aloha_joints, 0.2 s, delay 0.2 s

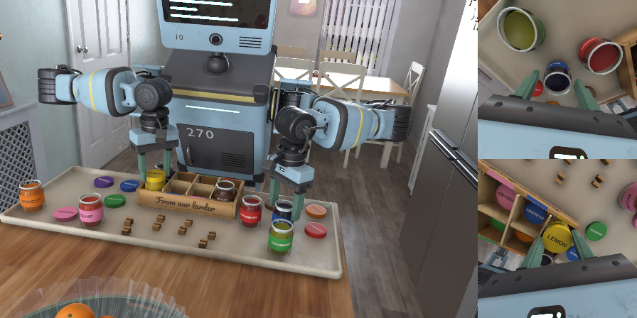R joints 130 27 -87 109 -78 94 -143, 445 -79 988, 0 0 -100, 71 -70 0, 53. L joints 131 53 -94 109 99 -93 11, 485 261 967, 0 0 -100, -71 -70 0, 68. Torso joints 377. Base. Camera 1264 258 1409, -91 -14 -39, -18 98 7
[2.293, 0.919, -1.637, 1.901, 1.725, -1.632, 0.193, 0.62, 2.273, 0.476, -1.524, 1.900, -1.369, 1.642, -2.497, 0.48, 0.377, 0.000, 0.000, 0.000]

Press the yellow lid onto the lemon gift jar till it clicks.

[2.292, 0.919, -1.637, 1.900, 1.725, -1.631, 0.192, 0.39, 2.269, 0.477, -1.522, 1.896, -1.365, 1.640, -2.500, 0.61, 0.377, 0.000, 0.000, 0.000]
